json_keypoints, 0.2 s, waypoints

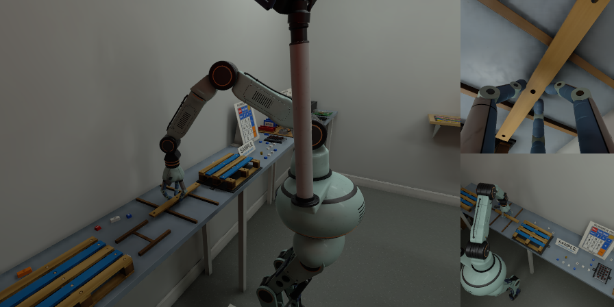R 471 237 829, 1 1 -100, 100 2 1, 31, tips 0 -28 147, 17 13 145, -17 13 144. Base. Camera -295 965 1433, 51 -78 -37, -84 -54 -2
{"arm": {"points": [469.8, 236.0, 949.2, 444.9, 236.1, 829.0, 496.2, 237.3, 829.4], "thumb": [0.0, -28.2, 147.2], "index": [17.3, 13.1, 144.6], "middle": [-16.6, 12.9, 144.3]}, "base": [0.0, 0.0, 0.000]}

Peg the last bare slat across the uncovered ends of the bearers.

{"arm": {"points": [463.1, 220.7, 975.2, 446.0, 221.0, 855.1, 481.7, 221.9, 855.3], "thumb": [0.0, -17.1, 143.6], "index": [12.6, 7.1, 142.1], "middle": [-12.3, 7.1, 141.6]}, "base": [0.0, -0.1, 0.000]}
